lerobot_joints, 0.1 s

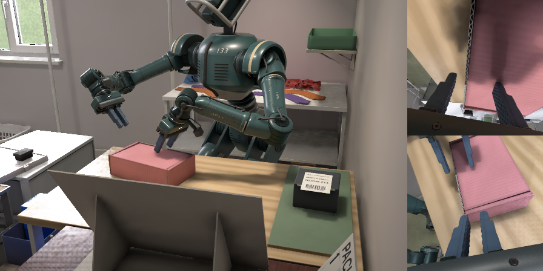R joints 63 31 -53 81 -78 84 -58, 507 -60 143, -14 69 -71, 98 19 -1, 16. L joints 48 41 -47 110 76 -82 -25, 450 103 85, 11 -50 -86, 98 19 2, 54. Torso joints 298. Base. Camera 1232 1168 594, -63 -70 -34, -74 68 -2
{"right_j1.pos": 63.2, "right_j2.pos": 30.5, "right_j3.pos": -52.8, "right_j4.pos": 81.3, "right_j5.pos": -78.0, "right_j6.pos": 83.9, "right_j7.pos": -57.8, "right_grip.pos": 15, "left_j1.pos": 47.9, "left_j2.pos": 41.1, "left_j3.pos": -47.3, "left_j4.pos": 110.1, "left_j5.pos": 76.4, "left_j6.pos": -82.0, "left_j7.pos": -25.5, "left_grip.pos": 49, "t1.pos": 298.3, "forward.pos": 0.0, "left.pos": 0.0, "turn_left.pos": 0.0}

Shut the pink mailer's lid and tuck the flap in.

{"right_j1.pos": 64.3, "right_j2.pos": 29.5, "right_j3.pos": -53.5, "right_j4.pos": 80.3, "right_j5.pos": -79.0, "right_j6.pos": 85.2, "right_j7.pos": -61.9, "right_grip.pos": 15, "left_j1.pos": 48.2, "left_j2.pos": 40.7, "left_j3.pos": -47.5, "left_j4.pos": 109.5, "left_j5.pos": 76.8, "left_j6.pos": -82.7, "left_j7.pos": -25.0, "left_grip.pos": 49, "t1.pos": 297.9, "forward.pos": 0.1, "left.pos": 0.0, "turn_left.pos": 0.0}
